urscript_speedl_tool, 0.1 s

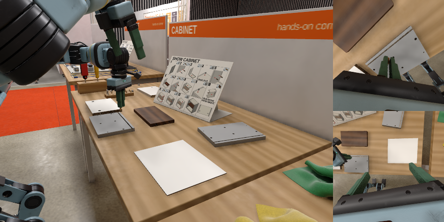R -105 44 610, 26 94 22, 66 0 -76, 110. L -199 288 905, 0 100 0, -43 0 -90, 6. Base. Camera 1139, 0 33 94, 100 -1 0

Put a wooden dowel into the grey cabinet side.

speedl(in_tool([0.000, 0.000, 0.000, 0.00, 0.00, 0.00]), a=5) # right
rq_move(0) # right
speedl(in_tool([0.160, 0.177, 0.053, -0.04, 0.00, -0.34]), a=5) # left
rq_move(254) # left
set_base([0.000, 0.000, 0.00])
